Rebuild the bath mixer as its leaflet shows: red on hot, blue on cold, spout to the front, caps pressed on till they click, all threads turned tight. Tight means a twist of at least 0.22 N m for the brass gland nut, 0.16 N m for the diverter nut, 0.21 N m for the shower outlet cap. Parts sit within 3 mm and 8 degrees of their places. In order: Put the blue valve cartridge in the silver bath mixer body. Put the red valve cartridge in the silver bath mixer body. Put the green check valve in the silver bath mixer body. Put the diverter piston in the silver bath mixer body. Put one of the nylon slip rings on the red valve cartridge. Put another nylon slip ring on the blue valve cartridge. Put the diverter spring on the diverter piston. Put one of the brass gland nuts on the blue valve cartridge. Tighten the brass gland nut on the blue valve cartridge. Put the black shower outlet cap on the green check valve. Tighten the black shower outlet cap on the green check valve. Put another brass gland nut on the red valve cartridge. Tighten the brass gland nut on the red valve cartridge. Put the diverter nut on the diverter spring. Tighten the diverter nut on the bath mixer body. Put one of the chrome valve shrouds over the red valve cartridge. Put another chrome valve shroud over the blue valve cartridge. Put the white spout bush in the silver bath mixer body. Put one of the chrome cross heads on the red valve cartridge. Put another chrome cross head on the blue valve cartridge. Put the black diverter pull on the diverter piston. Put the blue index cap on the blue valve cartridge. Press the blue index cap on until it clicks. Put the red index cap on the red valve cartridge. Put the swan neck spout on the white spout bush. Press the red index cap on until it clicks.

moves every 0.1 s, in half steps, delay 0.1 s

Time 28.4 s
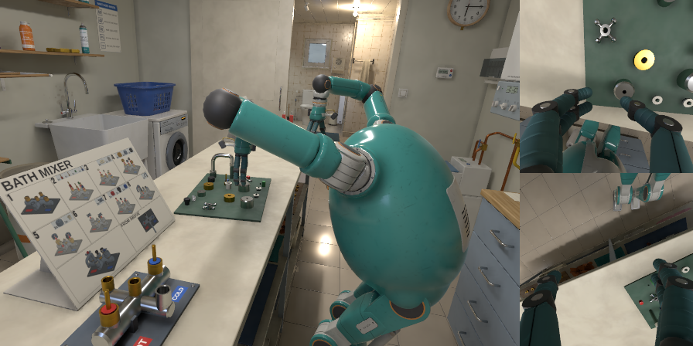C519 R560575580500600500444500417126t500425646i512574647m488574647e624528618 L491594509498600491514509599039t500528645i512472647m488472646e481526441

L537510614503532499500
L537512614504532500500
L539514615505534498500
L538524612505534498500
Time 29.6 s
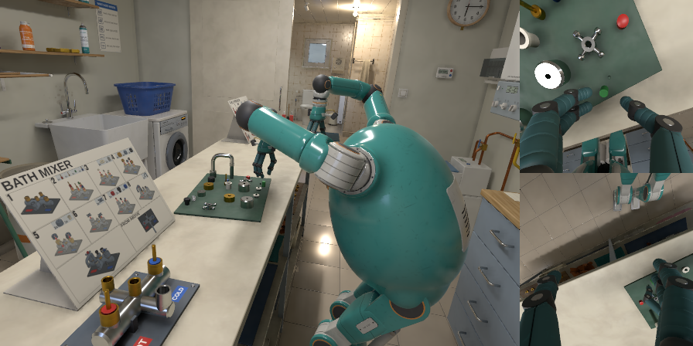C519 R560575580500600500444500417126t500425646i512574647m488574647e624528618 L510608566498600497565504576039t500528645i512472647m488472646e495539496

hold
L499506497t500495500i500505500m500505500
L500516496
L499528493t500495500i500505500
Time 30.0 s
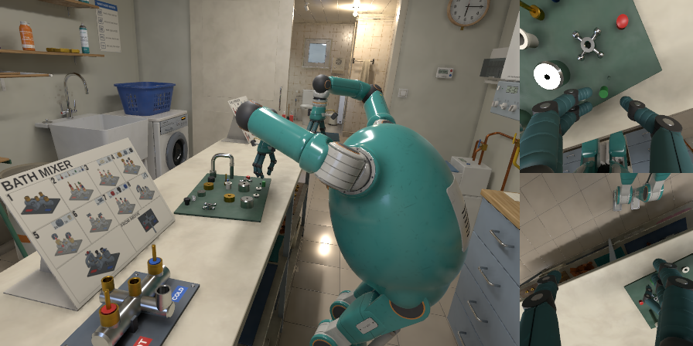C519 R560575580500600500444500417126t500425646i512574647m488574647e624528618 L510609566497600497566504575037t500527645i512473647m488473646e495539495

L499534493t500495500i500505500m500504500
L500528496t500495500i500505500m500504500
L500520500t500495500i500505500m500504500
L502510501t500495500i500506500m500504500
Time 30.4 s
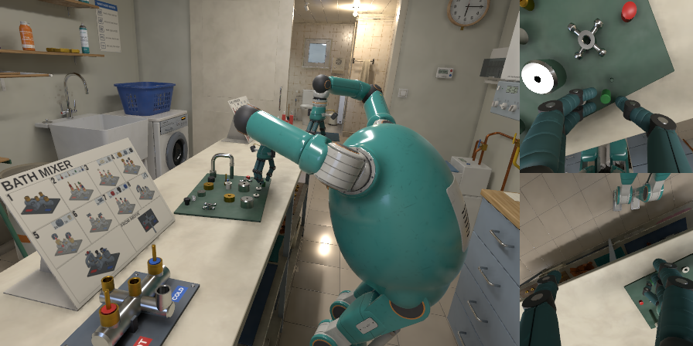C519 R560575580500600500444500417126t500425646i512574647m488574647e624528618 L510615565498600497565504576024t500521645i512479647m488479646e494542495

Lt500495500i500505500m500504500
Lt500495500i500506500m500504500
Lt500495500i500506500m500504500
Lt500495500i500506500m500504500
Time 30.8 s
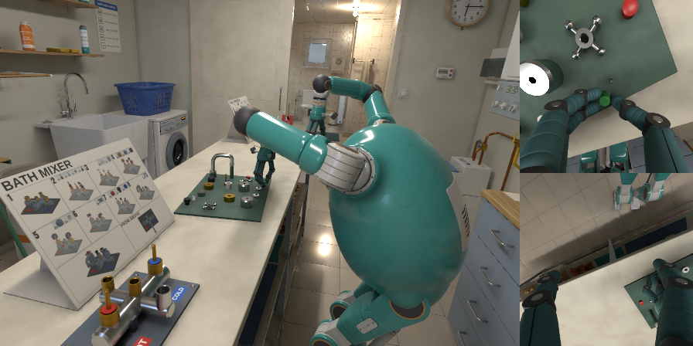C519 R560575580500600500444500417126t500425646i512574647m488574647e624528618 L510616565497600497565504576013t500515645i512486647m488483646e494542495

Lt500501500i500501499m500504500
Lt500501500m500504500
Li500500499m500505500
Lt500499500m500499500
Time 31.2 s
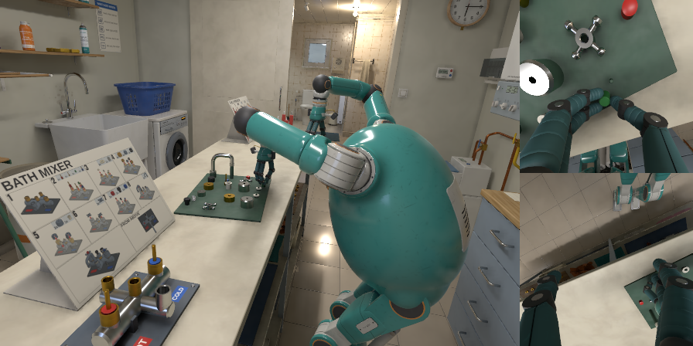C519 R560575580500600500444500417126t500425646i512574647m488574647e624528618 L510616565497600497565504576009t500514646i512488647m488487647e494542495

Lt500495498i500504499m500502499
L498492499t500492497i500505498m500503498
L498482499t500494498
L500466500i500505498m500505498
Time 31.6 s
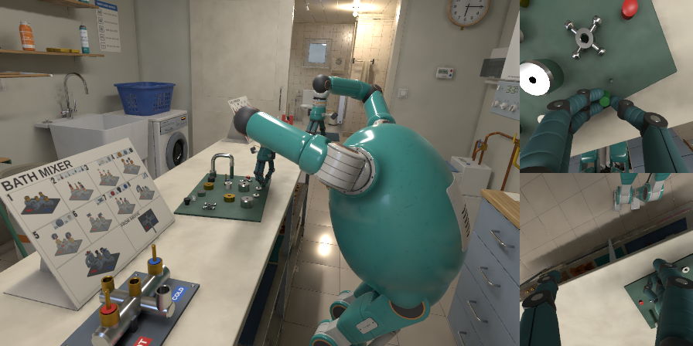C519 R560575580500600500444500417126t500425646i512574647m488574647e624528618 L510616565498600497565504576007t500512645i512488646m488488646e494542495

L500458500t500494497i500506498
L500462500t500493497
L500474500m500505498
L500486500i500506498
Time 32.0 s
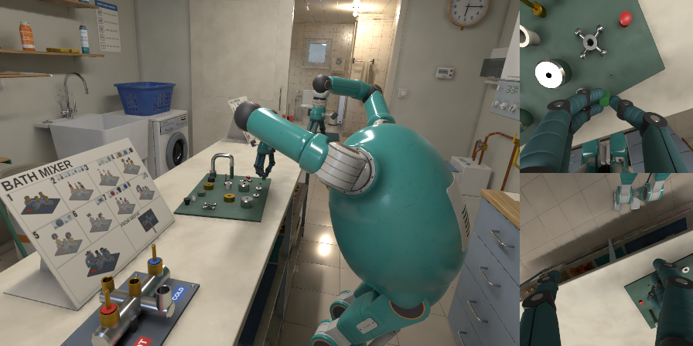C519 R560575580500600500444500417126t500425646i512574647m488574647e624528618 L510608565497600497565504575006t500512645i512489646m488489646e494538494

Lt500493497
hold
Li500507498m500506498
L499500497t500492497
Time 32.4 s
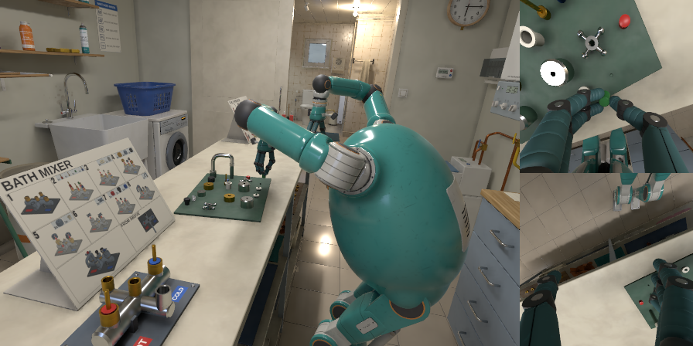C519 R560575580500600500444500417126t500425646i512574647m488574647e624528618 L510606565497600497565504576006t500512645i512489646m488489646e494537494

L495494488501498498500
L487488471501494498500i500507497
L475482443500484500500
L463480417500476500500
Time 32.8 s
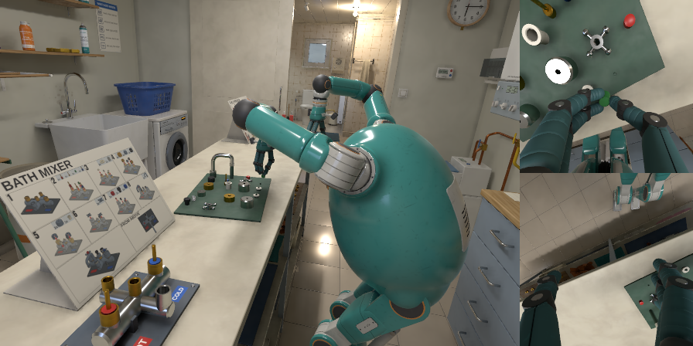C519 R560575580500600500444500417126t500425646i512574647m488574647e624528618 L509605562498600497564503577006t500512645i512489646m488489646e492536491

L455482397500472500500t500491496i500508497m500507498e457472401
L451486387498468499500e463472390
L450488384498466499500
L448490383498466499500
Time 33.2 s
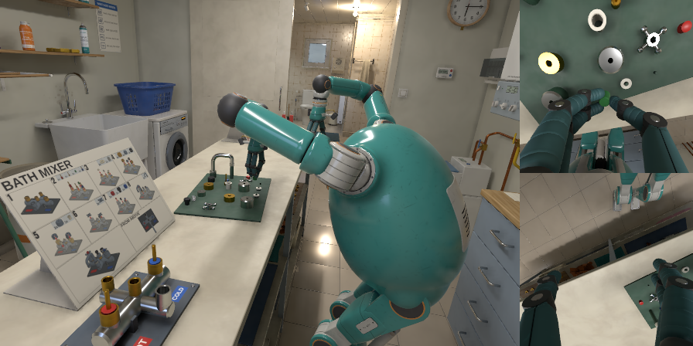C519 R560575580500600500444500417126t500425646i512574647m488574647e624528618 L499601541498600498547503588005t500512645i512489646m488489646e484531470

L448490383498464499500
L448490383498464499500
L448492383498466499500e504498379
L448490383498466499500e514498380
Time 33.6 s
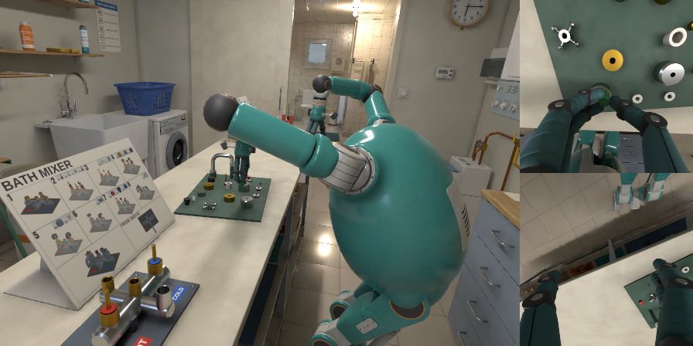C519 R560575580500600500444500417126t500425646i512574647m488574647e624528618 L488599516499600497522503597005t500512645i512489646m488489646e480529444

L450488384499466497500e522504384
L450490384498466499500e528510389
L450490384498466499500e535512397
L450492384498466499500
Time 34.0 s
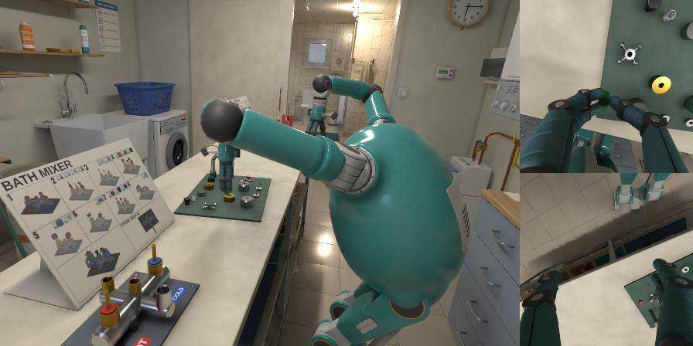C519 R560575580500600500444500417126t500425646i512574647m488574647e624527618 L477596491501600497497503600005t500512645i512489646m488489646e484530418

L448490383498466499500
L448490383498466499500
L450490384498466499500
L447490385497466501500
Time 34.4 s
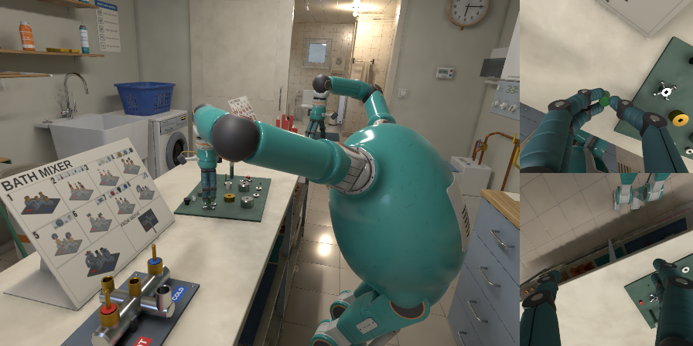C519 R560575580500600500444500417126t500425646i512574647m488574647e624528618 L466594466503600498471503596005t500512645i512490646m488489646e494535398

L447490385497466501500
L450490384498466499500
L450490384498464499500
L448490383497466501500
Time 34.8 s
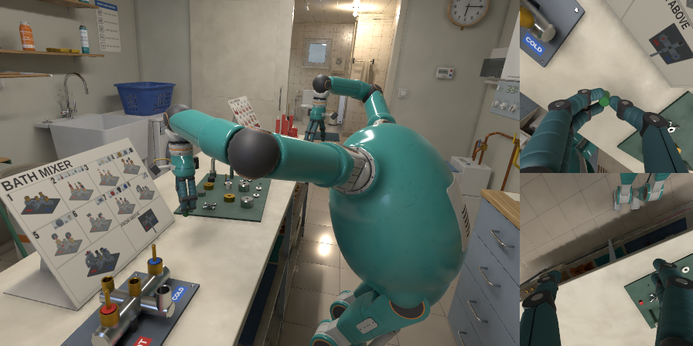C519 R560575580500600500444500417126t500425646i512574647m488574647e624528618 L455592441504600498448504585005t500512645i512490646m488489646e503538386

L450490384497466501500
L450490384500466500500
L448492383498466499500
L450498384497466501500
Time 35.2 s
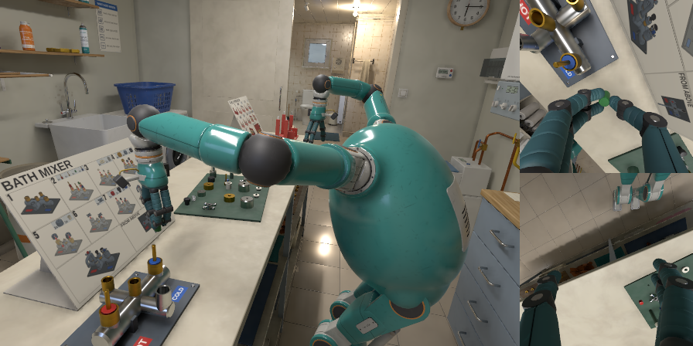C519 R560575580500600500444500417126t500425646i512574647m488574647e624528618 L444590416505600499428504569005t500512645i512489646m488489646e507539382

L452506394497468501500
L457514405497474501500
L470518434497482501500
L481516462497488501500
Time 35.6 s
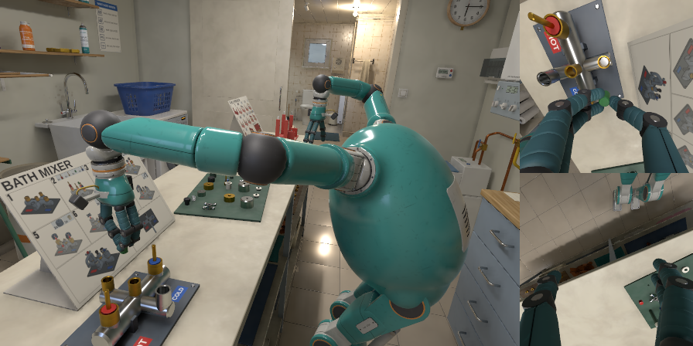C519 R560575580500600500444500417126t500425646i512574647m488574647e624528618 L433591392506600500414505550005t500512645i512489646m488489646e504540385

L490510484
hold
hold
hold
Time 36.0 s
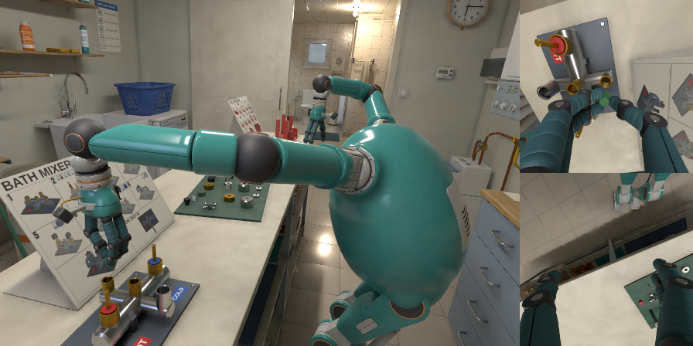C519 R560575580500600500444500417126t500425646i512574647m488574647e624528618 L431593387506600499411506545005t500512645i512489646m488489646e503540386

hold
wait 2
L499498502
hold
hold
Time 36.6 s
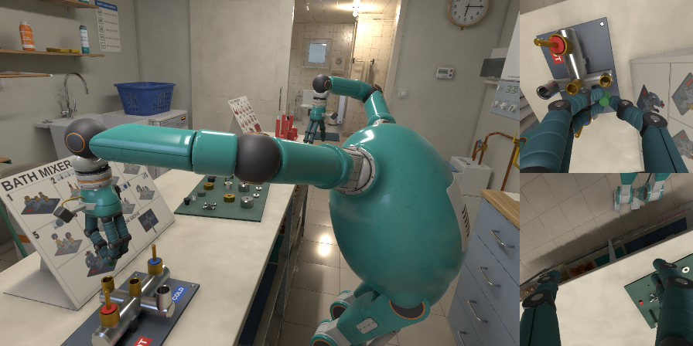C519 R560575580500600500444500417126t500425646i512574647m488574647e624528618 L431593387506600499411506546005t500512645i512489646m488489646e503540386

hold
L499506493
L497512483
L495522482501500498500
L496530485
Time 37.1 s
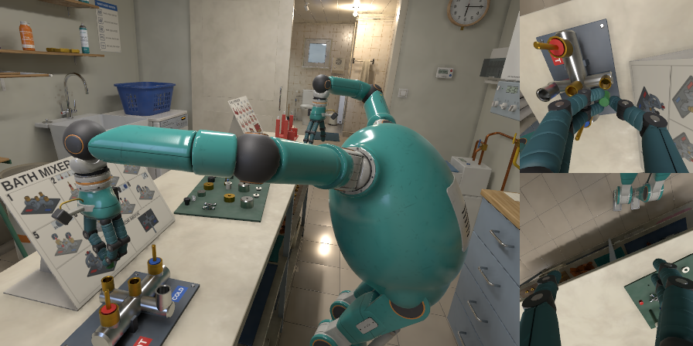C519 R560575580500600500444500417126t500425646i512574647m488574647e624528618 L431594386506600499411505546005t500512645i512489646m488489646e502540386

L498530490
L500522496
L500518500
L500518500
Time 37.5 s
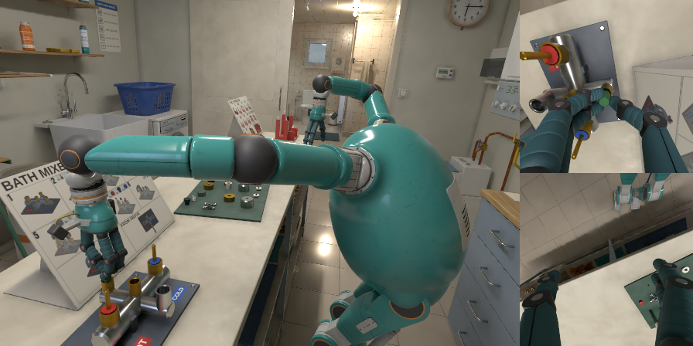C519 R560575580500600500444500417126t500425646i512574647m488574647e624528618 L430600384506600499411506546005t500512645i512489646m488489646e501541387

hold
Lt500492497m500507497
hold
hold
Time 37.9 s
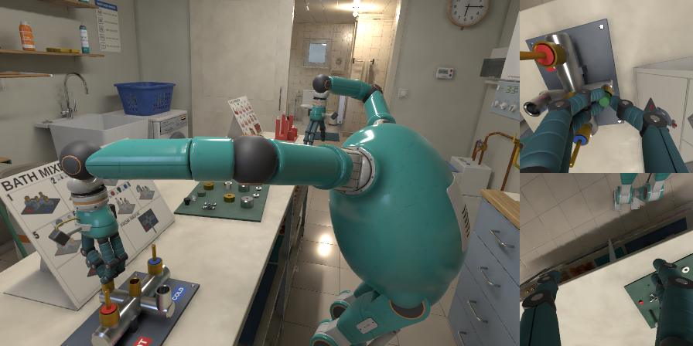C519 R560575580500600500444500417126t500425646i512574647m488574647e624528618 L430602384506600499411506546005t500512645i512490646m488490646e501541387

Lt500496498i500504498m500504498
Lt500499500i500501500m500500501
L500502500500502500500t500501500i500498500m500498500
Lt500502500i500497500m500497500
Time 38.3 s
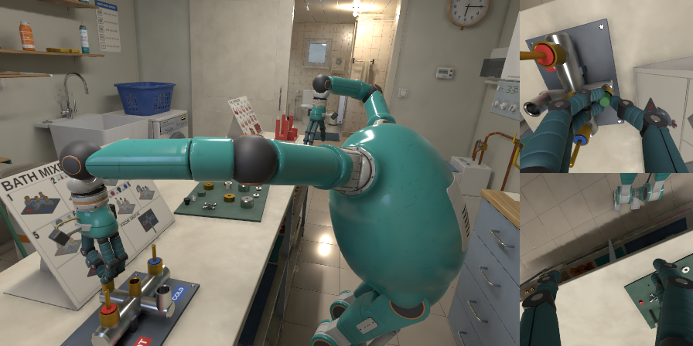C519 R560575580500600500444500417126t500425646i512574647m488574647e624528618 L430602384506600499411506546006t500513645i512489646m488489646e501541387

Lt500503499i500496500m500495500
L500500500t500505499i500493500m500493500
L500488500t500505500i500493501m500494500
L502476505t500503500i500494501
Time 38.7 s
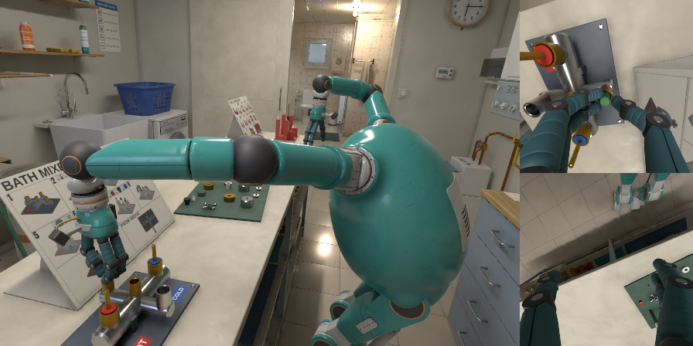C519 R560575580500600500444500417126t500425646i512574647m488574647e624528618 L430602384506600499412506546014t500516645i512486646m488485646e501541387

L506476525500504500500i500498501
L511482550500512500500
L518490580499520502500
L523494607501524503500i500501500
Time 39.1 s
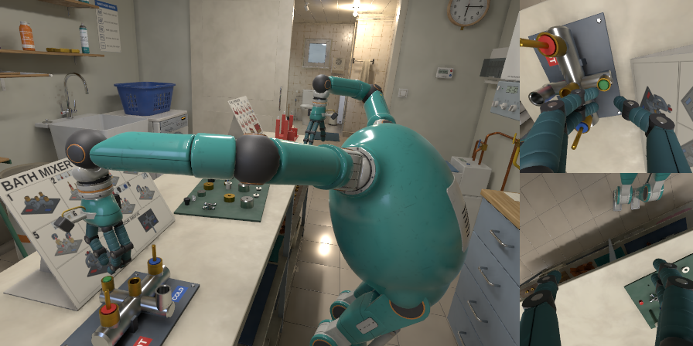C519 R560575580500600500444500417126t500425646i512574647m488574647e624528618 L431598389506600498414506550021t500519645i512481647m488481646e503540386

L526498620501526503500
L527500622500528500500
L529502623500530500500
L528500625499530502500
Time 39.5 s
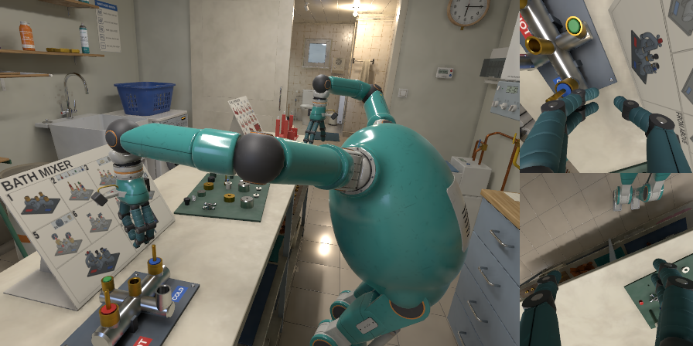C519 R560575580500600500444500417126t500425646i512574647m488574647e624527618 L437597413504600497425505566021t500519645i512482647m488481646e504539385

L528500625499530502500
L529500623500528500500
L527502622502528501500e462492546
L528502625501530503500e460488554
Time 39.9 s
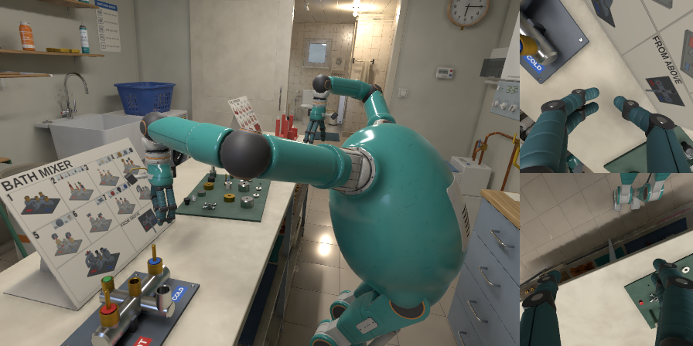C519 R560575580500600500444500417126t500425646i512574647m488574647e624527618 L443597440502600495441505581021t500519645i512482647m488481646e497540392

L529498623499530502500
L529500623497528501500
L527500622499528502500
L528502625499530502500
